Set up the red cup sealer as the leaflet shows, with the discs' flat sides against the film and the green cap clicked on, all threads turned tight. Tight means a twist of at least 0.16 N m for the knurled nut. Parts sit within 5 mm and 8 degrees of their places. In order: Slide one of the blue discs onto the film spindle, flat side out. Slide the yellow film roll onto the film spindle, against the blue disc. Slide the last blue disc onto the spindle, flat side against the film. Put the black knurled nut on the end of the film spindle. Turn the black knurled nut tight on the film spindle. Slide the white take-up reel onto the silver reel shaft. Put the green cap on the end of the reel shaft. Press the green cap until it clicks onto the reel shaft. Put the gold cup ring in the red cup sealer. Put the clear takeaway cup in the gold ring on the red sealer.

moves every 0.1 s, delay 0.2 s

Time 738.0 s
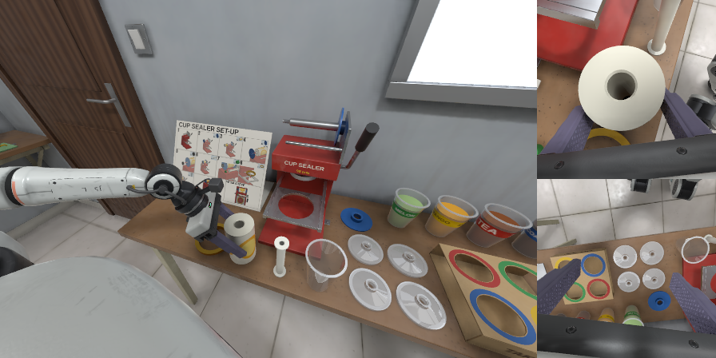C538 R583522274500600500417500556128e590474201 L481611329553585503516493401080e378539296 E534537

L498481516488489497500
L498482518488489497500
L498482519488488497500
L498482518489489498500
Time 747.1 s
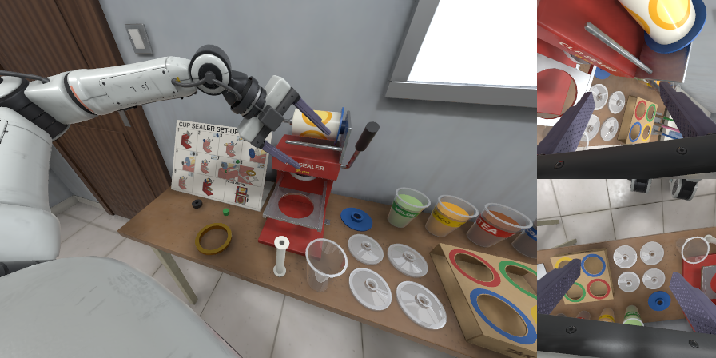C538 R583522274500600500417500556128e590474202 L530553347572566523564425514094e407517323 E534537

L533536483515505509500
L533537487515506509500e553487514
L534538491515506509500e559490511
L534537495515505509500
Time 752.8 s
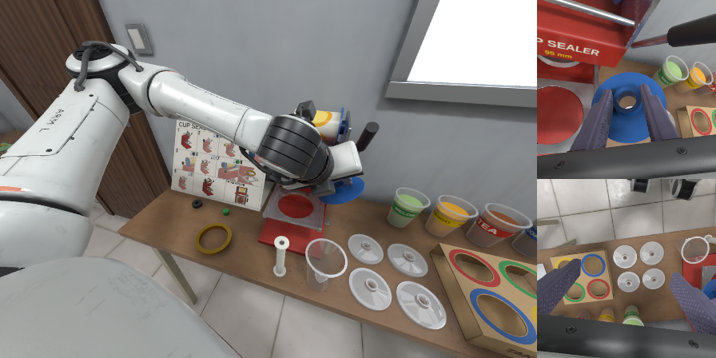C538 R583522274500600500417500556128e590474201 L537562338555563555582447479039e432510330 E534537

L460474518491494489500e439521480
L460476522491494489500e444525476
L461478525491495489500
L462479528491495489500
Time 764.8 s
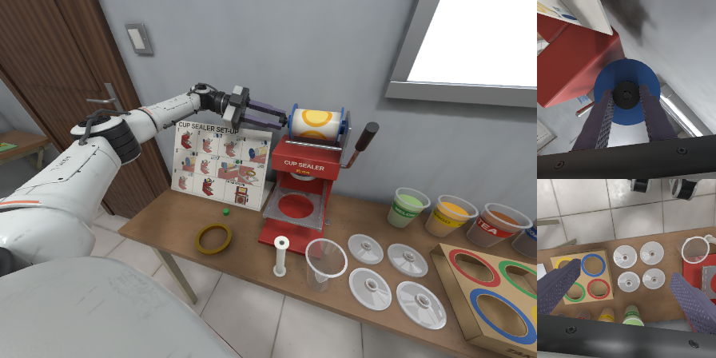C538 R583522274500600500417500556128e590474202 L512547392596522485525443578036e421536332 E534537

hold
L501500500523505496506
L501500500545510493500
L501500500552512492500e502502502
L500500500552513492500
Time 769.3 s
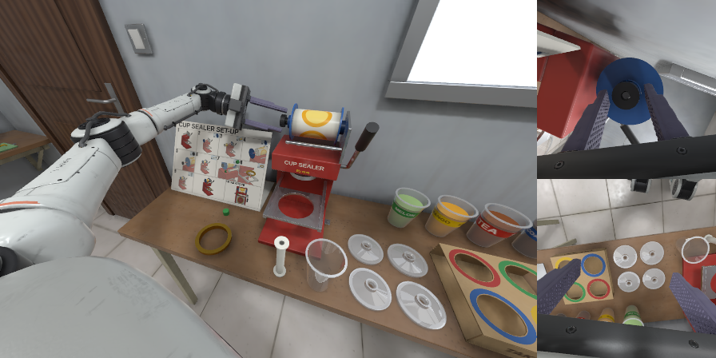C538 R583522274500600500417500556128e590474202 L512547392596521485526431567051e421537332 E534537

L500500500449489508500e502491500
L500500500449489508500
L500500500450489509500
L500500500450489509493
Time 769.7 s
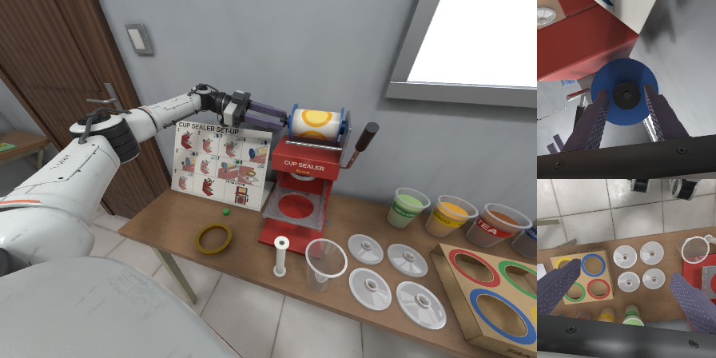C538 R583522274500600500417500556128e590474202 L512547392596521485515502599051e421534332 E534537

L500500500450489508500
L500500500453489507500
L500500500471494505500
L500500500490498502500
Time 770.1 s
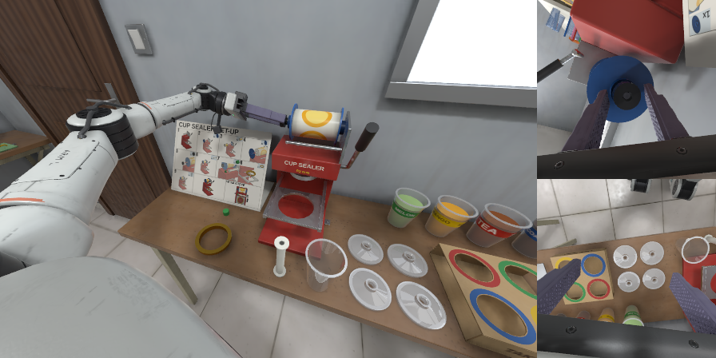C538 R583522274500600500417500556128e590474201 L512547392596522485498564577047e421532332 E534537

hold
L500500500501500500489
hold
hold
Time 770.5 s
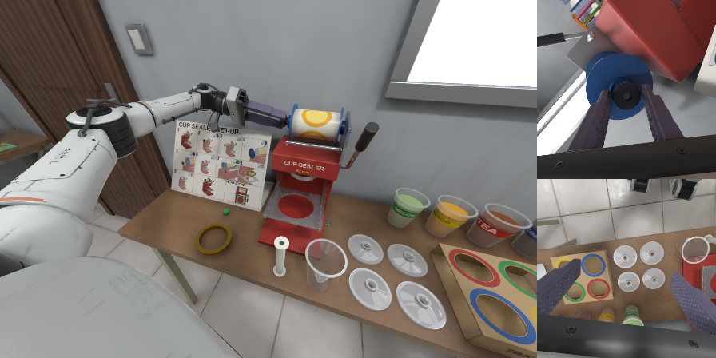C538 R583522274500600500417500556128e590474201 L512547392596522485493576564038e422532332 E534537

hold
L500500500500500500493
L500500500500500500504
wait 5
L500500500521505496500
L500500500543510493500
L500500500550511492500
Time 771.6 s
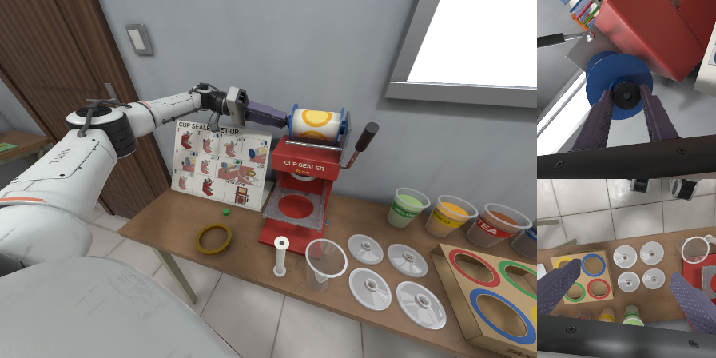C538 R583522274500600500417500556128e590474202 L512547392596522484497567574038e422532332 E534537

L500500500551511492500
L500500500551512492500
L500500500550512492500
L500500500550512491500
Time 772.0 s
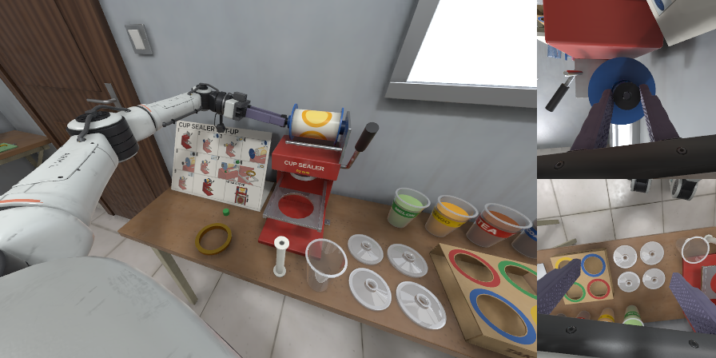C538 R583522274500600500417500556128e590474202 L512547392596522485517495598038e421535332 E534537

L500500500551511491500e499503500
L501499500551511492500
L500500500551511492500
L499500500551512492500
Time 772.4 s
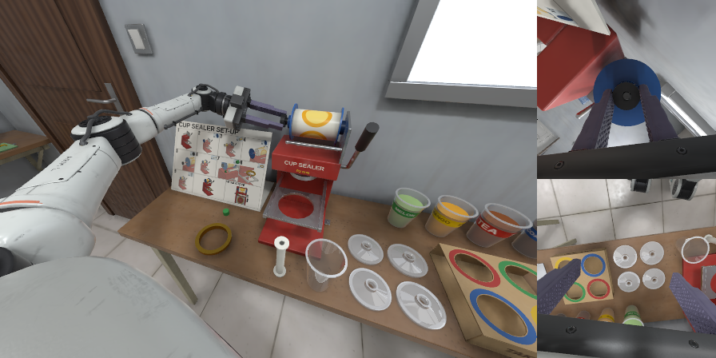C538 R583522274500600500417500556128e590474202 L512547392597522485526426562037e421537332 E534537

L499499500551512493500
L500499500551511493500
L500499499551511492500
L500500499551512493500
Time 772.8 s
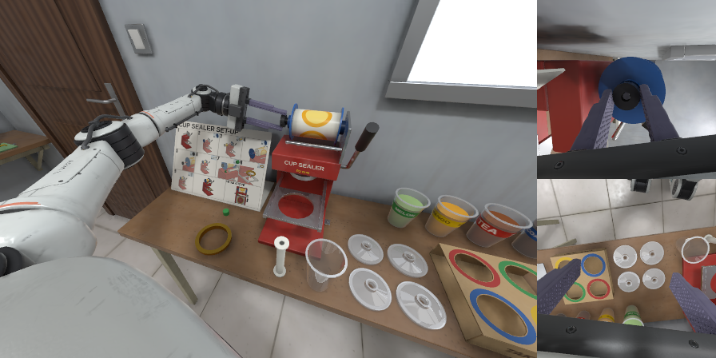C538 R583522274500600500417500556128e590474201 L512547392597521485517404478038e421539332 E534537

L500500499551512493500e502500500
L500500499551511492500
L500500500551511492500
L500500500550511493500
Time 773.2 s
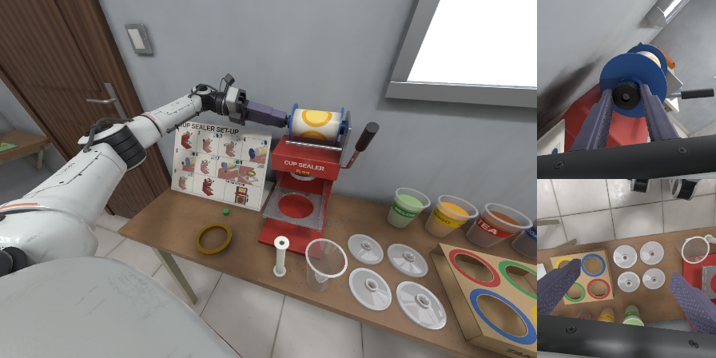C538 R583522274500600500417500556128e590474201 L512547392597521485501439420038e421540332 E534537

L500500500550512492500
L500500500551512491500
L501500500551512491500
L501500500550511492500
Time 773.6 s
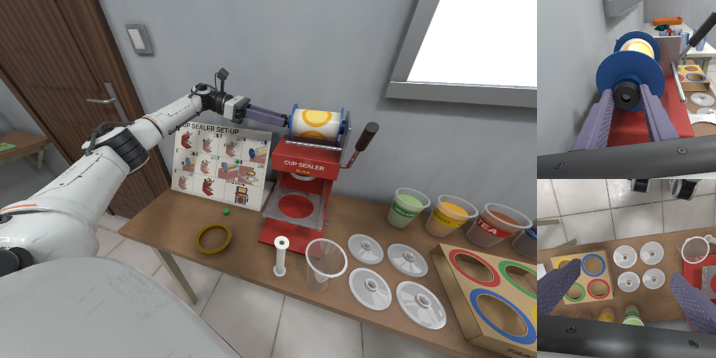C538 R583522274500600500417500556128e590474201 L512547392596521484480523405037e423543332 E534537

L502500500550511492500
L501500500551511492500e500501500
L500500500547511493514
L499500500529507496500
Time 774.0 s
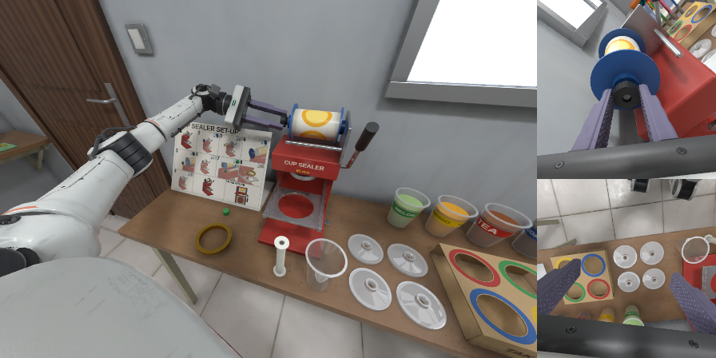C538 R583522274500600500417500556128e590474202 L513547392597521485474584453037e423545333 E534537

L500500500510503499500
hold
hold
L500500500500500501500
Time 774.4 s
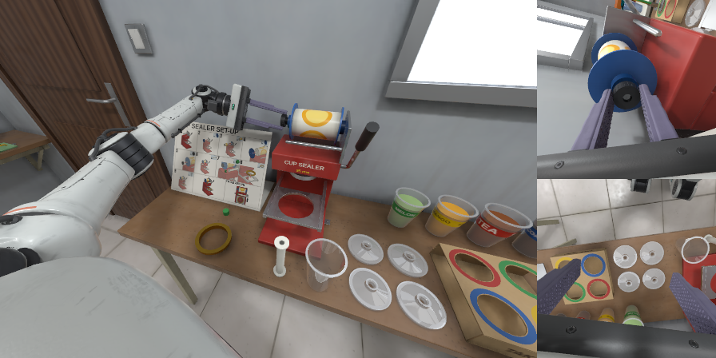C538 R583522274500600500417500556128e590474202 L512547392596521484475592469051e424545333 E534537

L500500500497499501500
L500500500479495504500
L500500500459491507500
L500500500451489508500
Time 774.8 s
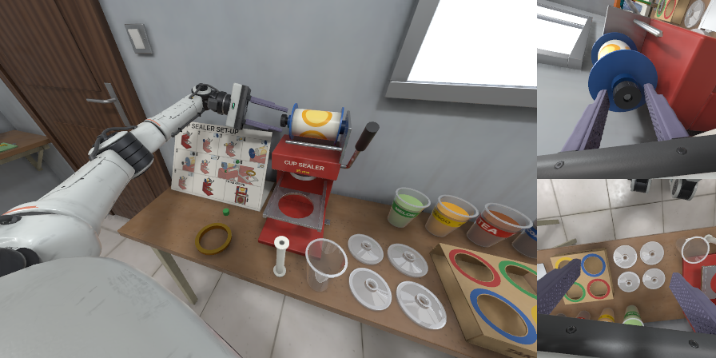C538 R583522274500600500417500556128e590474202 L512547392596522484473585455051e424544333 E534537

L500500500450488508500
L499500500449488508500
L499500500449489508500
L500500500450489508500
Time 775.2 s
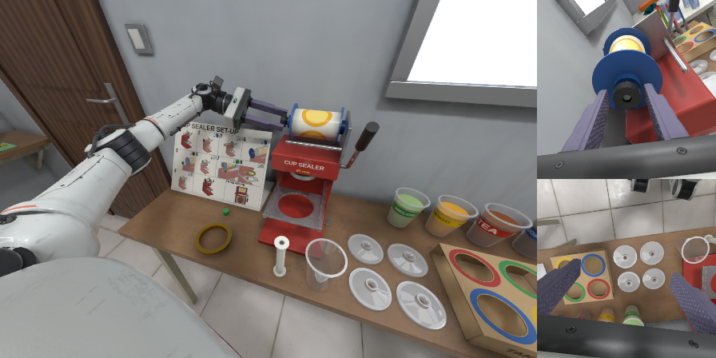C538 R583522274500600500417500556128e590474202 L512547392596522485479526406051e423543333 E534537

L501500500450489508500e498493499
L500500500449488508500
L500500500449488508500
L500500500450489508500
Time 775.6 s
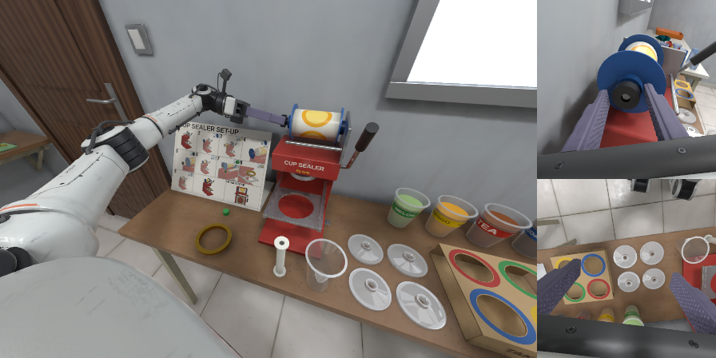C538 R583522274500600500417500556128e590474201 L512547392596522485497450414051e422541332 E534537

L500500500450489508500
L500500500450489508500
L500500500450489508500
L500500500449489508500
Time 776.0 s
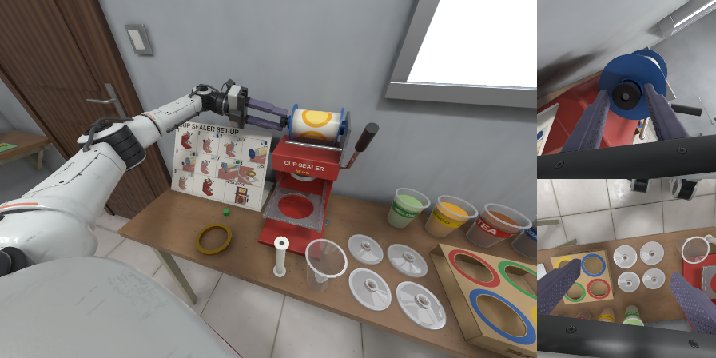C538 R583522274500600500417500556128e590474201 L512547392596521485519403484051e422539332 E534537

L500500500449488509500
L500500500450488509500
Re500501500 L500500500450489508500e500492500
L500500500449489508500
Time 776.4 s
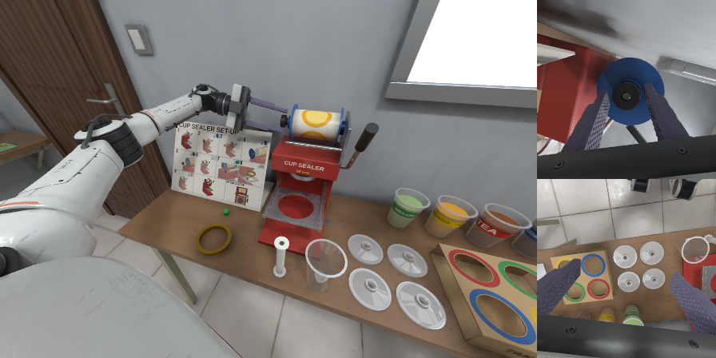C538 R583522274500600500417500556128e590474201 L512547392596522485527418551051e421538332 E534537

L500499500450489508500
L500500500450489508500
L500500500449489508500
L500500500450489508500
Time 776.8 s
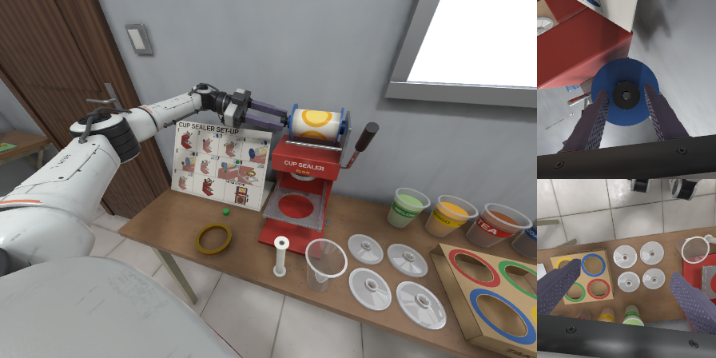C538 R583522274500600500417500556128e590474202 L512547392596522485517492598051e421535332 E534537

L500500500450489509493
L500500500449489509500
L500500500453489507500
L500501500471493504500
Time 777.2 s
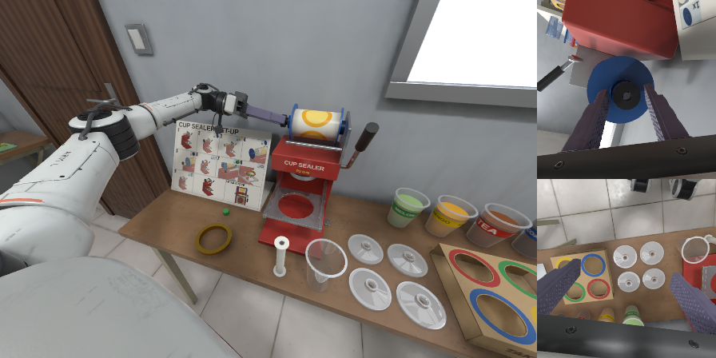C538 R583522274500600500417500556128e590474202 L512547392596522484498564576051e422533332 E534537

hold
hold
L500500500500500500489
hold
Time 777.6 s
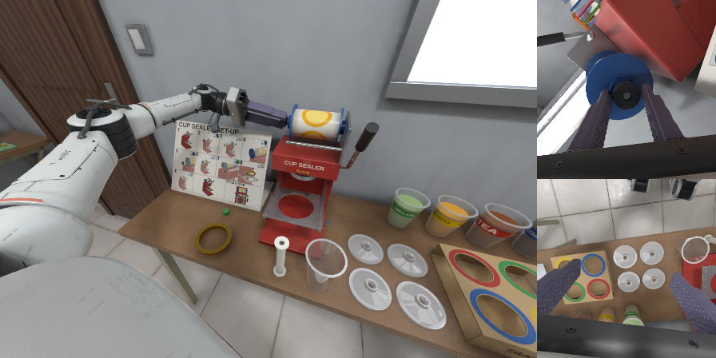C538 R583522274500600500417500556128e590474202 L512547392596521485493576564044e421533332 E534537

hold
L500500500
L500500500500500500493
L500500500500500500504
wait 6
L500500500522505497500e501497500
L500500500544510494500
L500500500550511492500
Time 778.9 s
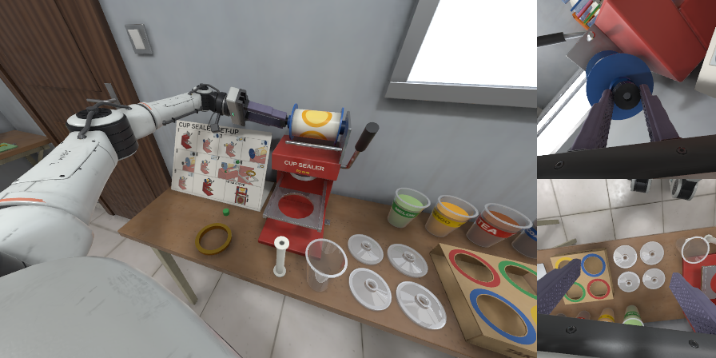C538 R583522274500600500417500556128e590473202 L512547392596522484500559580038e421532332 E534537

L500500500550511492500
L500500500550512492500
L500500500551512492500
L500500500551511491500
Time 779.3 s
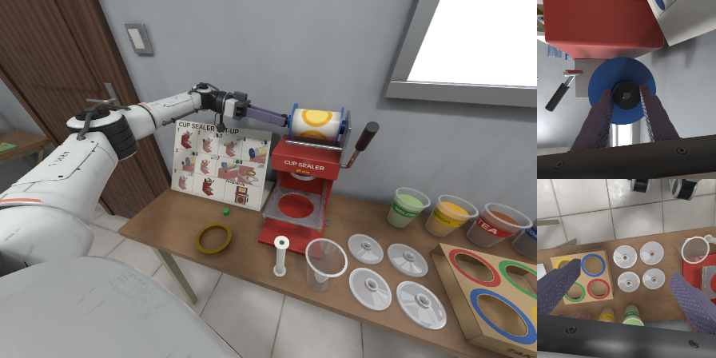C538 R583522274500600500417500556128e590474202 L512547392596522484517496598038e421534332 E534537

L501500500550511491500
L501500500550512492500
L500500500551511492500
L500500500551511492500
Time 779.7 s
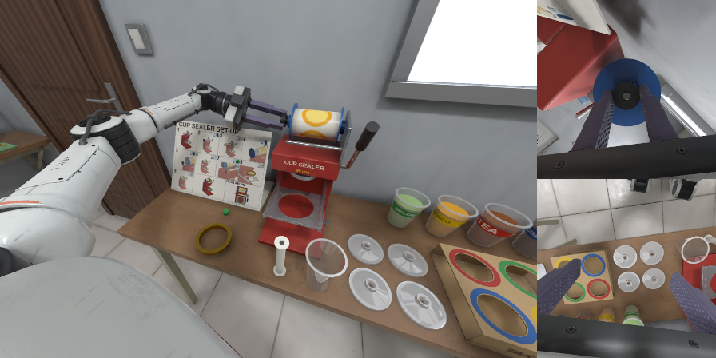C538 R583522274500600500417500556128e590474202 L513547392596521485526427563037e421537332 E534537

L499500500551512493500e502500501
L500499500551512493500
L500499500551511493500
L501500499551511493500
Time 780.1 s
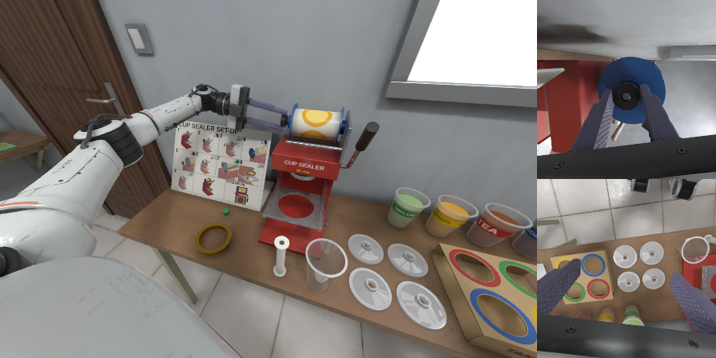C538 R583522274500600500417500556128e590474201 L512547392597521485519403488038e421538332 E534537

L501500499551511493500
L501500499551512493500
L501500500551512492500
L501501500551512492500
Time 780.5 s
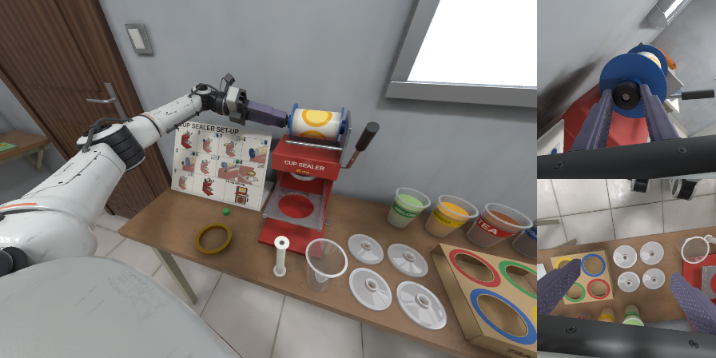C538 R583522274500600500417500556128e590474202 L513546392596522485501439421038e422541332 E534537

L501501500550511491500
L500501500550512491500e502502500
L500501500551512492500
L501501500551511493500
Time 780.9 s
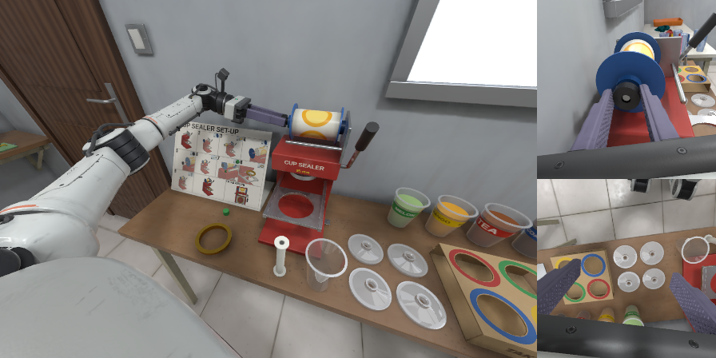C538 R583522274500600500417500556128e590474202 L512547392596521484479523405037e423543333 E534537

L501500500550511492500
L500500501550511492500
L499500501547511493514
L499500501530507496500
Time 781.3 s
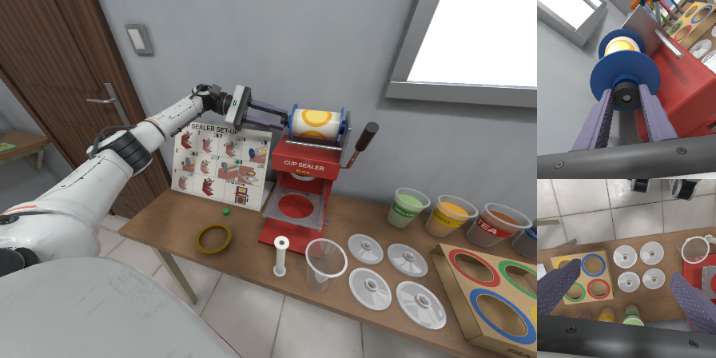C538 R583522274500600500417500556128e590474202 L513547392597521484474584452038e423545333 E534537

hold
hold
L500500500497499501500
L500500500479495504500
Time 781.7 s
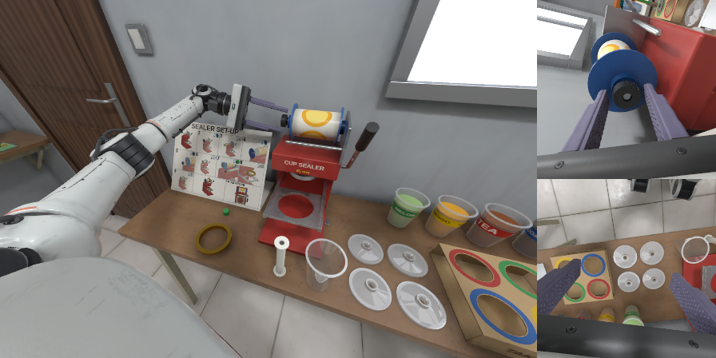C538 R583522274500600500417500556128e590474202 L513547392596521484474591468051e424545333 E534537

L500500500459491507500
L500499500451489508500
L500500500449489508500
L500500500449489508500e498494499
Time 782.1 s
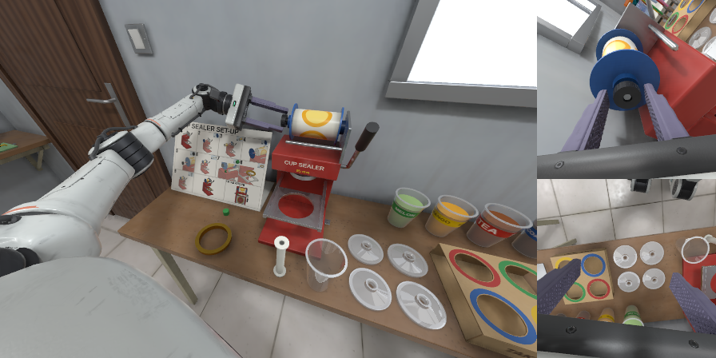C538 R583522274500600500417500556128e590474202 L513547392596522484474561425051e424544333 E534537

L500500500450488508500
L499500500450488508500
L500500500449489508500
L500500500449489508500
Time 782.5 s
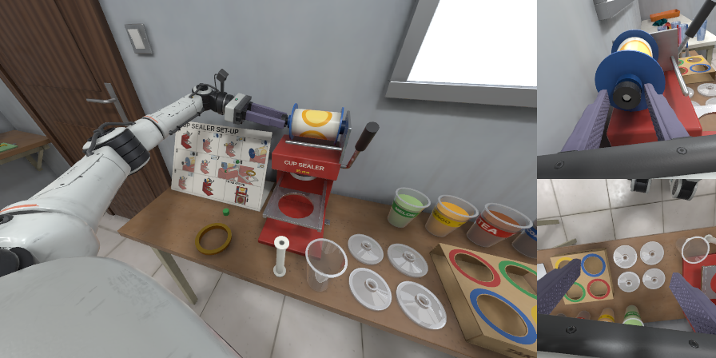C538 R583522274500600500417500556128e590474202 L513547392596522485487487402051e422542333 E534537

L501500500450489508500
L500500500450488508500
L500500500450488508500e496493500
L499500500450489508500
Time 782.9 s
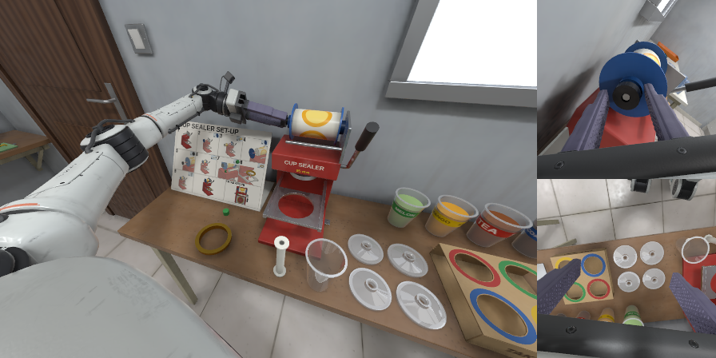C538 R583522274500600500417500556128e590474202 L513547392596521485508421439051e422541332 E534537

L500500500449489508500
L500500500449489508500
L500500500450489508500
L500500500450489509500
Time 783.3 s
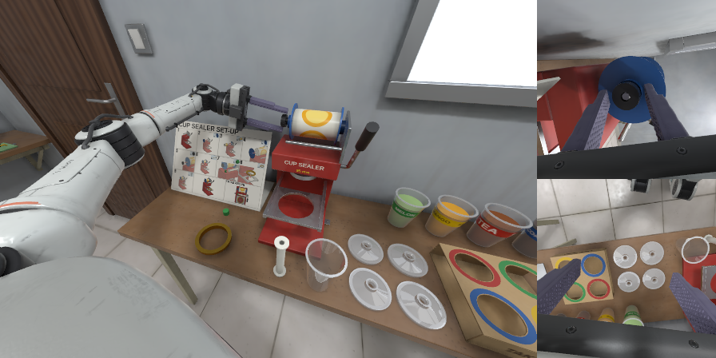C538 R583522274500600500417500556128e590474202 L513547392596521485525406524051e422538332 E534537

L500500500450489509500
L500500500450488508500
L500500500449488508500e499492499
L500500500449489508500
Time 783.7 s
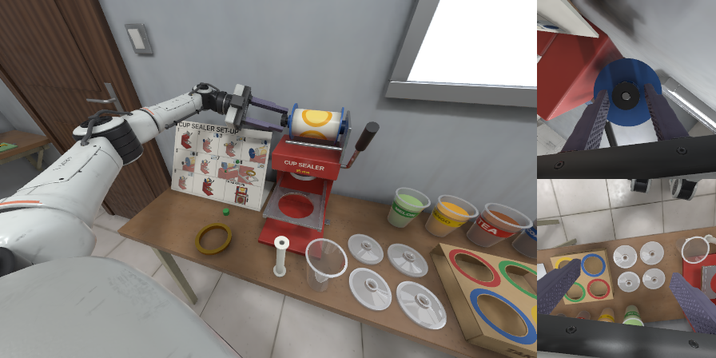C538 R583522274500600500417500556128e590474202 L513547392596522485525446580051e421536332 E534537

L500499500450489508500
L500500499450489508500
L500500500450489508493
L500501500449489508500
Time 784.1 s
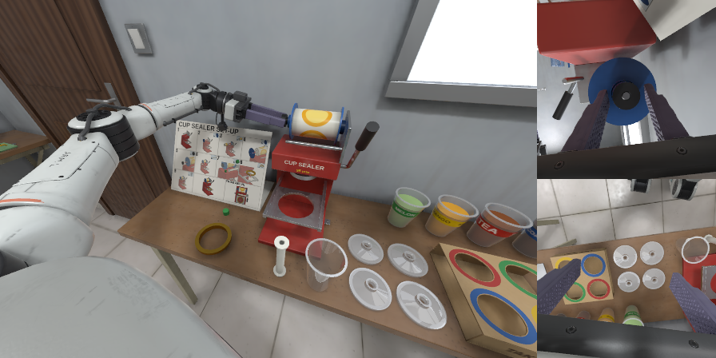C538 R583521274500600500417500556128e590474202 L513546392596522485508531595051e421533332 E534537

L500500500453490508500
L500499500471494505500
hold
L500501500
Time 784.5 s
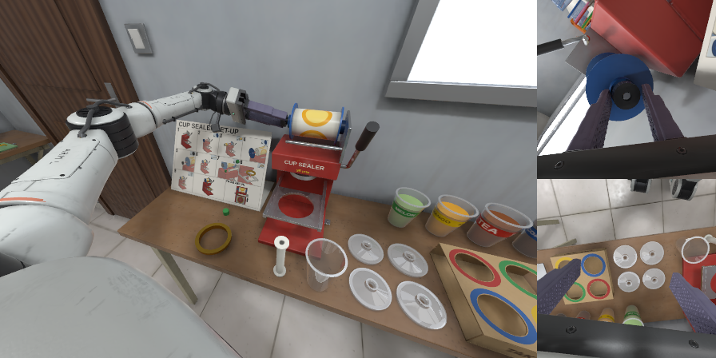C538 R583522274500600500417500556128e590474202 L513546392596522484493575565044e422532332 E534537

L500501500500500500489
hold
hold
hold
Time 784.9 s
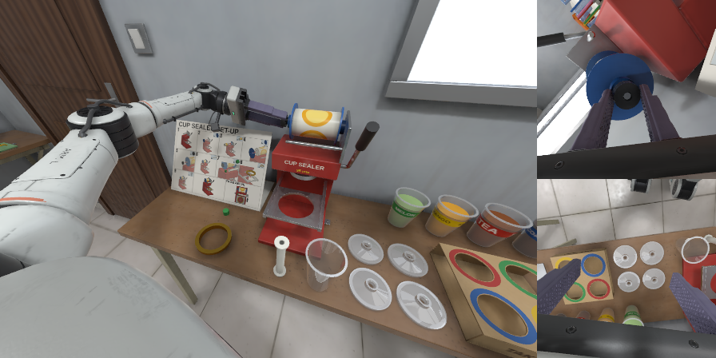C538 R583522274500600500417500556128e590474202 L513546392596522484493576564038e422532332 E534537

L500500500500500500493
L500500500500500500504
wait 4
L500500500521505496500
L500500500543509493500
L500500500549511492500
L500500500549511492500
L500500500549511492500e500502501
